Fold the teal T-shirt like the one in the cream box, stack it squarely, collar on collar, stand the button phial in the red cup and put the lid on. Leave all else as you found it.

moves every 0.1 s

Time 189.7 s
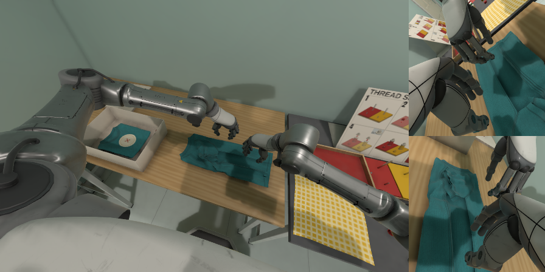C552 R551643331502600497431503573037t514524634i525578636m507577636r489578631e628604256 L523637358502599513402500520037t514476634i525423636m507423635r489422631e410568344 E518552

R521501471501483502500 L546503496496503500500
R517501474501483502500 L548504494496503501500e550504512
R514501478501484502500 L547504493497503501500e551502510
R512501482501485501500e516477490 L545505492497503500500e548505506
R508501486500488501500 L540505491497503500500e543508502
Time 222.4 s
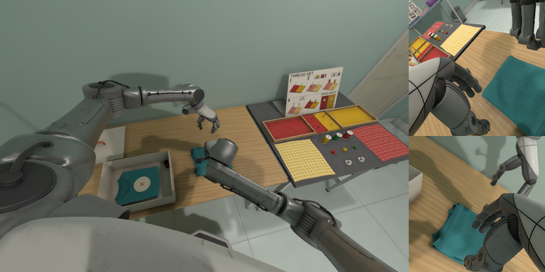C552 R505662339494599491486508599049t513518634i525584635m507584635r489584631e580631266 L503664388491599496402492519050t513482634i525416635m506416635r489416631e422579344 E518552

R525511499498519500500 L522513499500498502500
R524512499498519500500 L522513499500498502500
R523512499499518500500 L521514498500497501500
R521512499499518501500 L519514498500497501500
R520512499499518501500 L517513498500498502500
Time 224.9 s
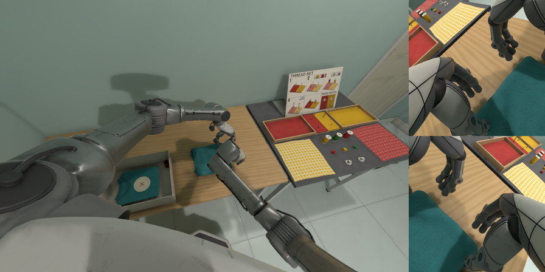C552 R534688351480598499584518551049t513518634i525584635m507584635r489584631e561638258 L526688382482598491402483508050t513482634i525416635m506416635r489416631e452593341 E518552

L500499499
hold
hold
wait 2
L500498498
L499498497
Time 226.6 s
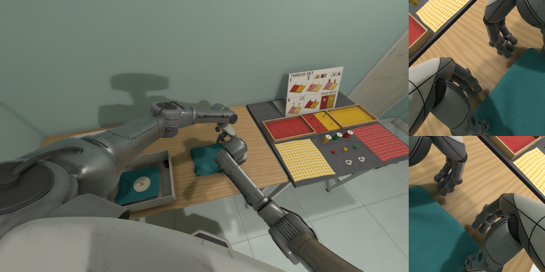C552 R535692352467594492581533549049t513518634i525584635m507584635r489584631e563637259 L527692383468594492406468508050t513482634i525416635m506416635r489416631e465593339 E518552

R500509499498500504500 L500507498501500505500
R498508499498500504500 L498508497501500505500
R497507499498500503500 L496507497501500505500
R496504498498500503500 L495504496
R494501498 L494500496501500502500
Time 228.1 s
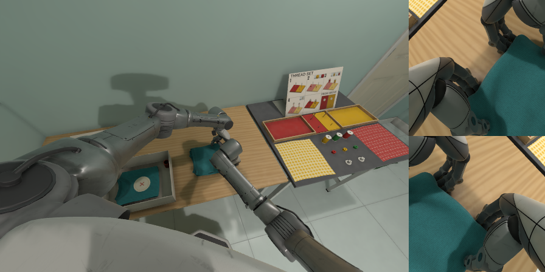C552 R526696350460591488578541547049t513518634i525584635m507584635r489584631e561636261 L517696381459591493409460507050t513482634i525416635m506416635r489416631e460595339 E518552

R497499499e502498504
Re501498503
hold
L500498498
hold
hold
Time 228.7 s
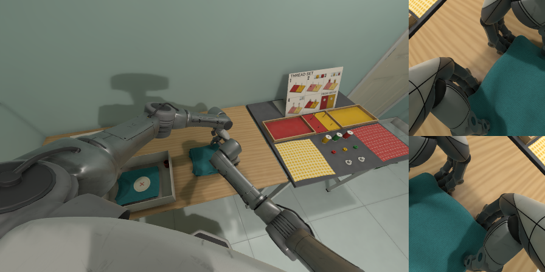C552 R525696350460591487578541547049t513518634i525584635m507584635r489584631e561636262 L517696381459591493409460508050t513482634i525416635m506416635r489416631e459595339 E518552

R502499499500501504500t500503500i500497500m500498500r500497500 L501498499499500504500t501497500i500503500m500503500r500503500
R504498500499501508500t501505500i500495500m500495500r500495500 L504498500498499508500t501495500i500505500m500505500r500505500
R506498500498502510500i500495500r500495500 L507498499498498510500t501495500r500505500
R506499501498502510500t501504500i500495500m500495500r500495500e512497504 L507498499499498510500t501495500i500505500m500505500r500505500
R505500501498501508500t501504500i500495500m500495500r500495500e515496506 L505497500499499508500t501496500i500505500m500505500r500505500
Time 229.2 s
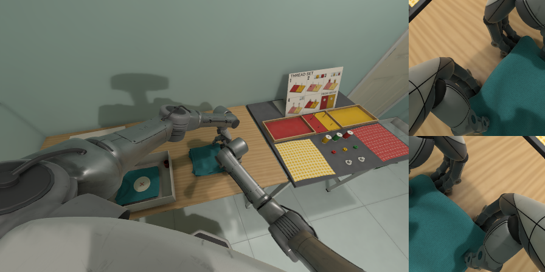C552 R526696350448584486573552544039t514523634i525578635m507579635r489578631e564636261 L518696382448585489414449507040t514477634i525422635m506421635r489422631e474595335 E518552

R504499501499501506500i500495500m500495500r500495500e512496505 L502498496499499505500t501496500i500505500m500505500r500505500e551504474
R502500500t501504500i500495500m500495500r500495500e506497504 L500498493t501496500i500505500m500505500r500505500e523503486
R501500500t501504500i500495500m500495500r500495500 L498498493t501496500i500505500m500505500r500505500e500503500
R500501500t501504500i500495500m500495500r500495500 L498498494t501496500i500505500m500505500r500505500e501502500
R500501501t501504500i500495500m500495500r500495500 L498499495t501496500i500505500m500505500r500505500e510502495
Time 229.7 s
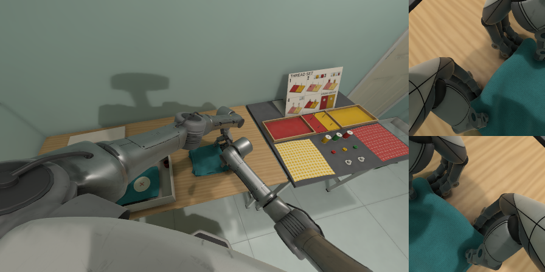C552 R527697351444581486571556543026t515528634i525570636m507571635r489570632e568635262 L519697381445582488417445507026t515471634i525430635m506429635r489430631e485597329 E518552

Rt501504500i500495500m500495500r500495500 Lt501496500i500505500m501505500r500505500e505502498
R502499500t501504500i500495500m500495500r500494500 L500497496t501496500i500505500m501505500r500505500e493501505
Rt501504500i500494500m500495500r500494500 L499497496t501495500i500505500m500505500r500505500e491500506
R500499500t501505500i500494500m500495500r500494500 Lt501495500i500505500m500505500r500505500e497500502
R500499501t501505500i500494500m500495500r500494500 L499497497t501495500i500506500m500505500r500505500
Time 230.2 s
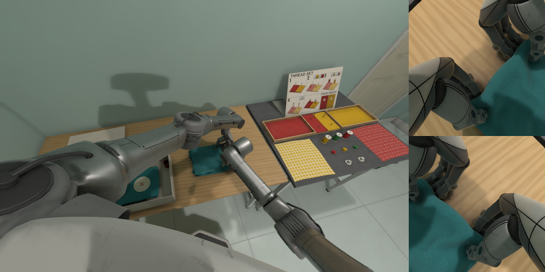C552 R528697351444581486571556543014t516533634i525563636m507564635r489562632e568635262 L520697380445582488417445507014t516466634i525436636m507436636r489437631e484597330 E518552

R501499501t501505500i500494500m500495500r500494500 Lt501495500i500506500m500506500r500505500e503500499
R501498500t501505500i500493500m500495500r500494500 L500496495t501494500i500506500m500506500r500505500
Rt501506500i500493499m500494500r500494500 Lt501493499i500507499m500506499r500505500
R500497499t501508499i500492498m500494499 L497496497t501492499i500508498m500507499r500506500
Rt501504499m500493499r500497499 L498496497t501496499m500507499r500505500
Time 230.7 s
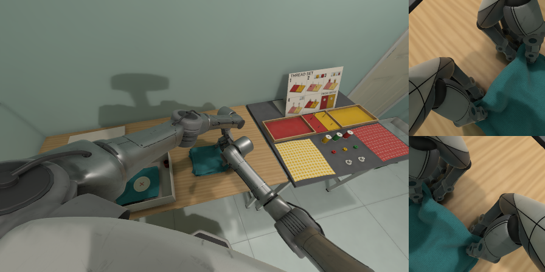C552 R528696352444582486571556543005t516535636i526556636m507557636r489553632e568635263 L520696380445582488417445507006t516465636i526444636m507443636r489445632e481596331 E518552

Rt502512497i498493498m499496498 Lt502483495i498508497m499505497
Rt503525492i496488495m499493496 Lt504470489i495514494m499508495
Rt505536486i494483492m499490494 Lt505461484i494519492m499510494
Rt505538484i494481491m499489494 Lt505463484
Rt505538484m499488494 Lt505464484
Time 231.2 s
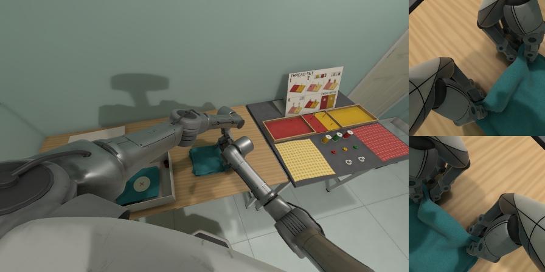C552 R528696352444581486571556543003t516536636i528553635m507557636r489552631e568635263 L520696380445582488417445507003t516463635i525445636m508444636r489447632e480596332 E518552

Rt505538484 Lt505462483m498512494
Rt505537484 Lt505462483
R499498499t505537484i493481491 L498497497t505462484i494518492
R498495499501500499500t505537484 L498494497500500499500t505462484
R497492498501500498500t505537484 L496490497500500498500t505462484
R496489498501501497500t505537484e502497503 L495487497500500496500t505462484
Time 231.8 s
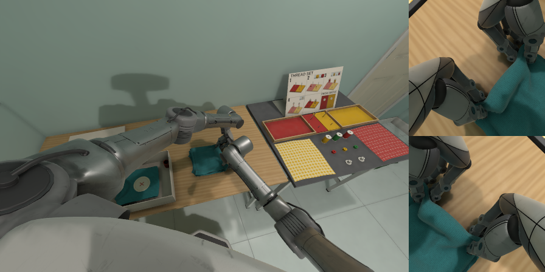C552 R528695352445582487571555543002t516537636i527554636m507557637r489552631e568635263 L520694380446583488416446507002t516463636i527447635m508444636r489447632e475595335 E518552

R495486498502501496500t505537484e506496506 L494486497500500495500t505462484
R495485497502500495500t505537484e508495507 L494484498500499495500t505462484m498513494
R495484496501500495500t505537484e504496506 L494482498500499495500t505462484
R493481497502500495500t505537484e499497506 L493480498500500494500t505461483
R492480497503500494500t505537484e497497506 L492480497500500493500t505461483
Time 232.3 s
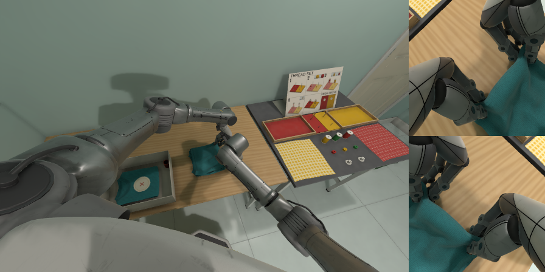C552 R525687351452587490576547544002t516537636i527555636m507557637r489552631e570634264 L518687380454588489411454506002t516463636i527447635m507444637r489447632e457590342 E518552

R491478497503500493500t505537484e501494510 L491478497500499492500t505461483
R490477496502500493500t505537484e505491515 L490477497500499492500t505461483
R490476496502500492500t505537484e507488518 L490476497500500491500t505461483
R491474496503500492500t505537484e506486520 L489475497500500491500t505461483
R491473496503500492500t505537484e505485521 L489473497500499491500t505461483
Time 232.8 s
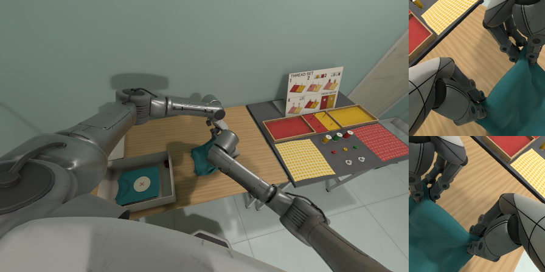C552 R521675349465594496582533546002t516537636i527555636m507557637r489552631e573629270 L513675379468594490405468505002t516463636i527447635m507444637r489447632e438584345 E518552

R491473497503500492500t505537484e505483523 L489472497500499491500t505461483
R491472497503499492500t505537484e506479526 L490471497500498492500t505461483
R492470498502498493500t505536484e508475529 L490471498500496493500t505461483
R493470498502498494500t505536484e508472530 L490470498500496493500t505462483
R494470498502498494500t505536484e507470530 L490470497500496493500t505462483
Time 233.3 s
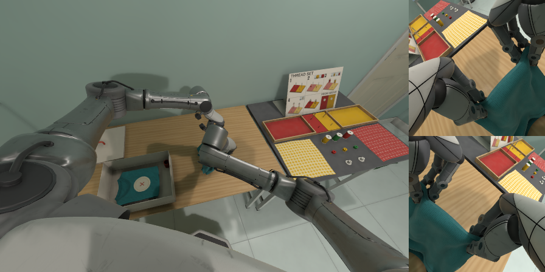C552 R517660349478598501585518549002t516537635i527555636m507558637r489552631e577618283 L508660378482598490402482500002t516463636i527447635m507443637r489447632e420577344 E518552

R495469498502498494500t505536484e506467530 L491470497500496493500t505462483
R496468498502498494500t505536484e506465529 L492470497500495493500t505462483
R498469499502496495500t505536484e508462528 L493469498500494494500t505462483
R500470500502494496500t505536484e511459526 L493469499501492495500t505462483
R503470502502493496500t505536484e512456525 L494470499501491496500t505462483
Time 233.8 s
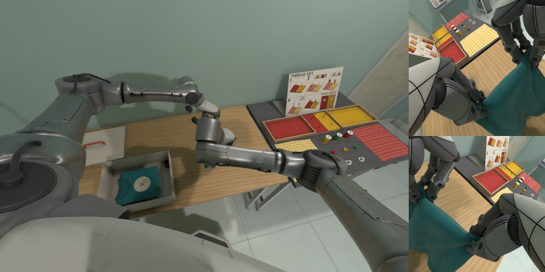C552 R516645349488599506583507555002t516538635i527555636m507558637r489552631e581600298 L505644378495599490401494490002t516463636i527447635m507443637r489447632e407571341 E518552

R504470503502492497500t505536484e513454523 L494471499500491496500t505462483
R504471504501492497500t505536484e511456519 L495473500500491496500t505462483
R505472505501492497500t505536484e510458515 L496474500500491496500t505462483
R506475505501492498500t505536484e511459512 L497476500500491497500t505462483
R505477504500491499500t505536484e513461509 L497478499500490499500t505462483
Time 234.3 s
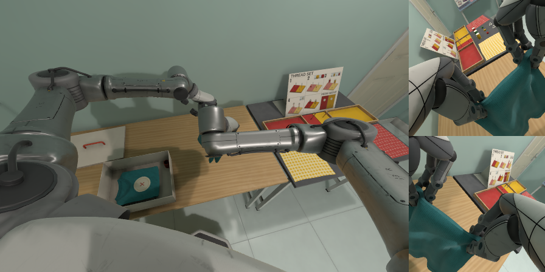C552 R518632351493599508576500565002t516538635i527555636m507558637r489552631e587577307 L502631378503600491403500474002t516463636i527447635m507443637r489447632e398565338 E518552

R506479504500491500500t505536484e514463506 L499479499500489500500t505462483
R507480505500491501500t505536484e514472502 L499481499500490500500t505462483
R507483504500492500500t505536484e514481499 L499483498500491500500t505462483
R507485504500493500500t505536484 L499485498500492500500t505462483
R506487504500493500500t505536484 L499487499500493500500t505462483
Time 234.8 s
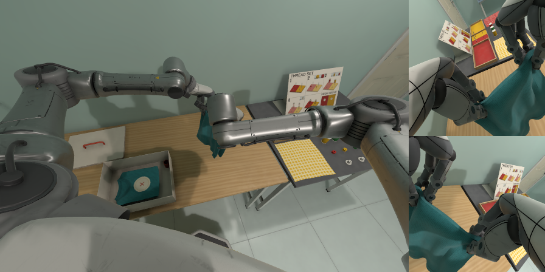C552 R521621355492599507564500577002t516538635i527555636m507558637r489552631e594564308 L501621378505600492410501456002t516463636i527447635m507443637r489447632e395561337 E518552

R505488504500494501500t505536484 L500488499500493500500t505462483
R505490503500495501500t505536484 L500490499501494500500t505462483
R505492501500496500500t505536484 L500493498501496500500t505462483
R503495500t505536484 L500496498500498500500t505462483
Rt505536484 Lt505462483
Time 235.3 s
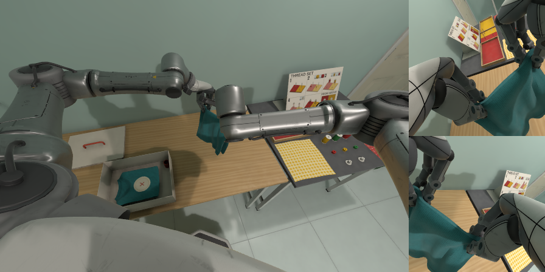C552 R523617357491599506557500582002t516538635i527555636m507558637r489552631e598560307 L501617379506600492414501448002t516463636i527447635m507443637r489447632e393561336 E518552

Rt505536484 Lt505462483
Rt505536484 Lt505462483
Rt505536484 Lt505462483
Rt505536484 Lt505462483
R502499498t505536484 L502499498t505462483
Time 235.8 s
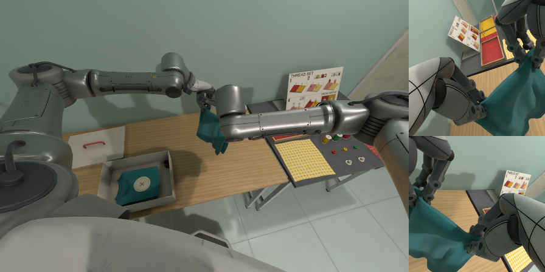C552 R523617357491599506557500582002t516538635i527555636m507558637r489552631e598560307 L501617379506600492414501448002t516463636i527447635m507443637r489447632e394561336 E518552

R502499497t505536484 Lt505462483
Rt505536484 Lt505462483
Rt505536484 Lt505462483
Rt505536484 Lt505462483
Rt505536484 Lt505462483
Rt505536484 Lt505462483
Rt505536484 Lt505462483
Rt505536484 Lt505462483
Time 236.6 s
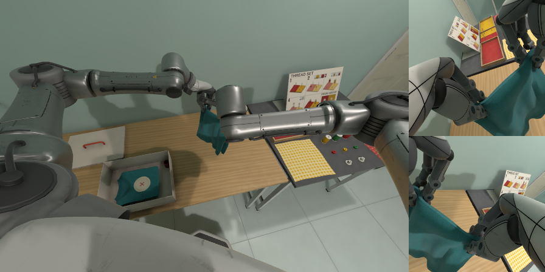C552 R523617356491599506557500582002t516538635i527555636m507558637r489552631e598560307 L501617379506600492414501448002t516463636i527447635m507443637r489447632e394561336 E518552

Rt505536484 Lt505462483 B500499502
Rt505536484 Lt505462483 B500498508
Rt505536484 Lt505462483 B500496516
Rt505536484 Lt505462483 B500493524
Rt505536484 Lt505462483 B500490532
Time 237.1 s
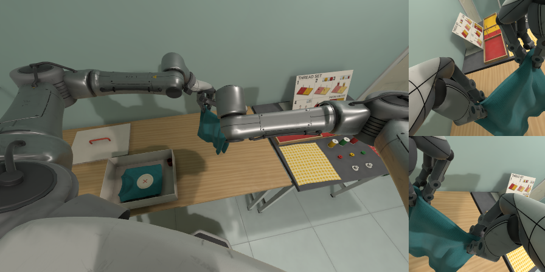C552 R523617356491599506557500582002t516538635i527555636m507558637r489552631e599560306 L501617379506600492414501448002t516463636i527447635m507443637r489447632e395561338 E518552

Rt505536484 Lt505462483 B500489540
Rt505536484 Lt505462483 B500487546
Rt505536484 Lt505462483 B500485553
Rt505536484 Lt505462483 B500483559
Rt505536484 Lt505462483 B500481565
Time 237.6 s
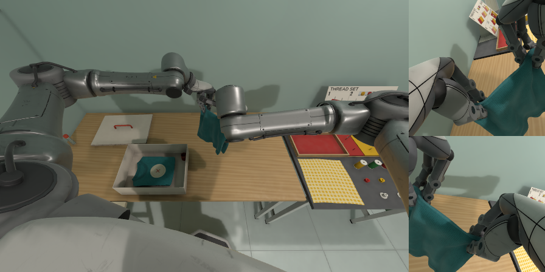C552 R523617356491599506557500582002t516538635i527555636m507557637r489552631e599560305 L501617379506600492414501448002t516463636i527447635m507443637r489447632e396561339 E518552

Rt505536484 Lt505462483 B501480570
Rt505536484 Lt505462483 B501479574
R501499499t505536484 Lt505462483 B501478577
Rt505536484 Lt505462483 B501477581
Rt505536484 Lt505462483 B501476583
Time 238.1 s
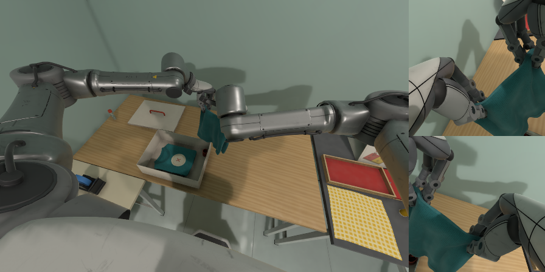C552 R523617357491599505557500582002t516538635i527555636m507557637r489552631e600560304 L501617379506600492414501448002t516463636i527447635m507443637r489447632e396561340 E518552

Rt505536484 Lt505462483 B501476584
Rt505536484 Lt505462484 B501476586
Rt505536484 Lt505462484 B501476585
Rt505536484 Lt505462483 B501476584
Rt505536484 Lt505462483 B501476583
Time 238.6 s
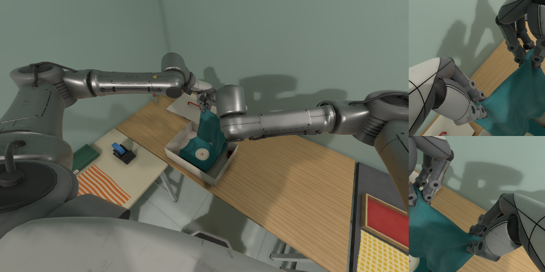C552 R523617357492599506557500582001t516538635i527555636m507557637r489552631e600560304 L501617379506600492414501448002t516463636i527447635m507443637r489447632e396561340 E518552

Rt505536484 Lt505462483 B501477581
Rt505536484 Lt505462483 B501478578
Rt505536484 Lt505462483 B501479573
Rt505535484 Lt505462483 B500480569
Rt505535484 Lt505462483 B500482564
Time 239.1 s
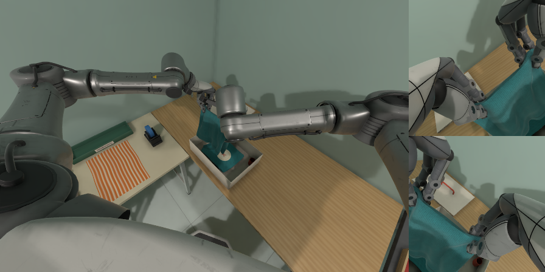C552 R523617357492599506557500582001t516538635i527555636m507557637r489552631e598560307 L501617379506600492414501448002t516463636i527447635m507443637r489447632e394561336 E518552

Rt505535484 Lt505462483 B500484558
Rt504535484 Lt505462483 B500485552
Rt504535484 Lt505462483 B500487546
Rt504535484 Lt505462483 B500489538
Rt504535484 Lt505462483 B500491531
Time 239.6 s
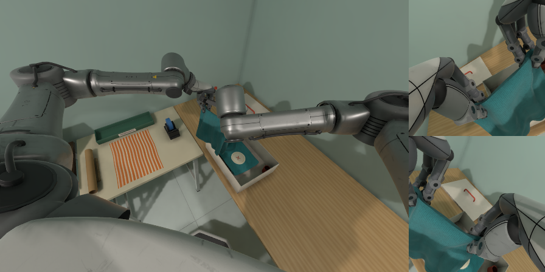C552 R523617357492599506557500582001t516538635i527555636m507557637r489552631e599560306 L501617379506600492414501448002t516463636i527447635m507443637r489447632e395561338 E518552

Rt504535484 Lt505462483 B500493524
Rt504535484 Lt505462483 B500495516
Rt504535484 Lt505462483 B500498508
Rt504535484 Lt505462483
Rt504535484 Lt505462483
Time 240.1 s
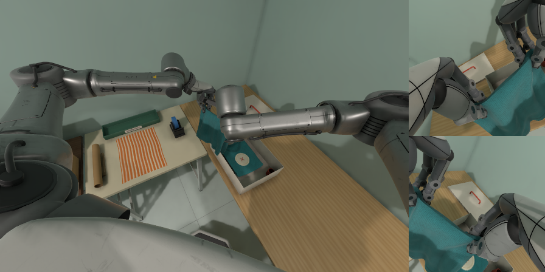C552 R523617357492599506557500582001t516539635i527555636m507557637r489552631e598560307 L501617379506600492414501448002t516463636i527447635m507443637r489447632e394561336 E518552

Rt504535484 Lt505462483
Rt504535484 Lt505462483
Rt504535484 Lt505462483
Rt504535484 Lt505462483
Rt504535484 Lt505462483
Rt504535484 Lt505462483
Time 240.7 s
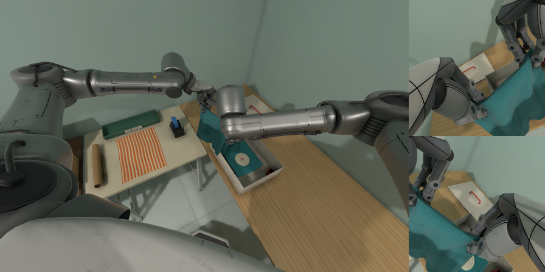C552 R523617357491599506557500582001t516539635i527555636m507557637r489552631e598560307 L501617379506600492414501448002t516463636i527447635m507443637r489447632e394561336 E518552

Rt504535484 Lt505462483
Rt504535484 Lt505462483
Rt504535484 Lt505462483
Rt504535484 Lt505462483
Rt504535484 Lt505462483
R502499499500499500500t504535484 L501499498500499500500t505462483
R504499500501498500500t504535484 L502499499500498500500t505462483
R506498502501496500500t504535484 L504498499501496499500t505462483
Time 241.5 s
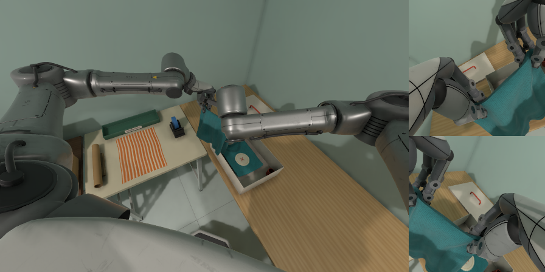C552 R524617357492599506556500583001t516539635i527555636m507557637r489552631e599560307 L501617379506600492415501447002t516463636i527447635m507443637r489447632e394561336 E518552

R508498503501494500500t504535484 L505498499501494499500t505462483
R510498504501494500500t504535484 L505498498501494499500t505462483
R511498505501493500500t504535484 L505498499501493500500t505462483
R511498506502492499500t504535484 L505498499501492499500t505462483
R512498507502490499500t504535484 L506499500501490499500t505462483
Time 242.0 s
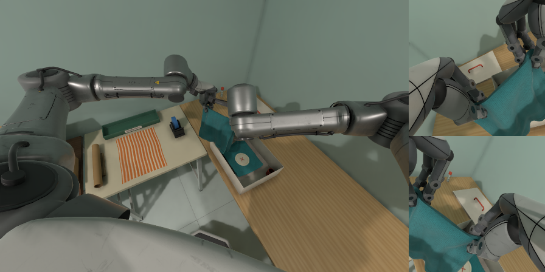C552 R528616360492599507546498589001t516539635i527555636m507558637r489552631e605558304 L503616379509599495422503437002t516463636i527447635m507443637r489447632e395564337 E518552

R513499508502489500500t504535484 L507499499501490499500t505462483
R515499509502489500500t504535484 L508499499502489499500t505462483
R516498509502489500500t504535484 L509498499502488499500t505462483
R515498510503488500500t504535484e518494488 L510498498501488498500t505462483
R515498511503487500500t504535484 L509499498502487498500t505462483
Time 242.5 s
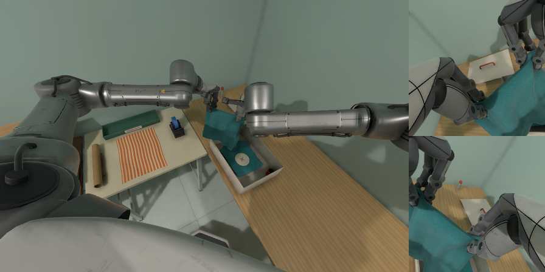C552 R535616366491599508526494596001t516539635i527555636m507558637r489552631e613556298 L507616380512599499437506422002t516463636i527447635m507443637r489447632e399571337 E518552

R515498511503486499500t504535484 L509499499502487499500t505462483
R515499511503486500500t504535484 L510499499502486499500t505462483
R515499512504486501500t504535484 L511499498503486499500t505462483
R516499512505486501500t504535484 L512500497504486499500t505462483
R516499513505486501500t504535484 L512500497505486499500t505462483
